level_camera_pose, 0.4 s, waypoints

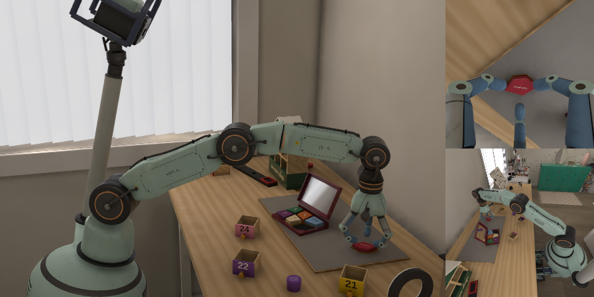R 377 671 1225, -1 100 0, -63 0 78, 48, tips 0 -32 132, 28 16 132, -27 16 132. Base. Camera 1467, 0 31 95, 100 1 0
R594668556499600500437500578048t500500500i500500500m500500500 B500500500

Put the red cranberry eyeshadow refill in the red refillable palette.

R594672556500600500438500578048
